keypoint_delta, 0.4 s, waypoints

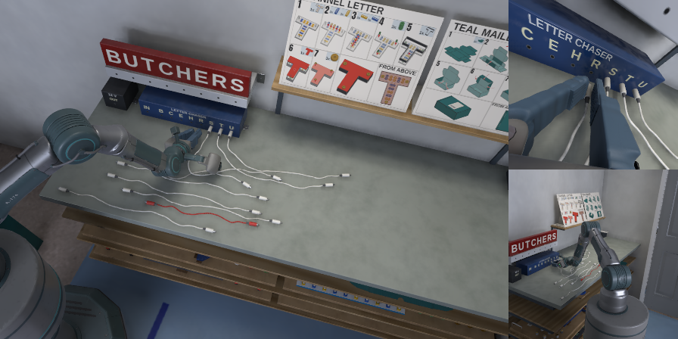R -130 1213 991, 32 38 87, 95 -16 -28, 9. Base. Camera 1255, 6 82 57, 100 -7 0

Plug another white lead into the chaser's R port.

R500503512514498495496501499 B500500500
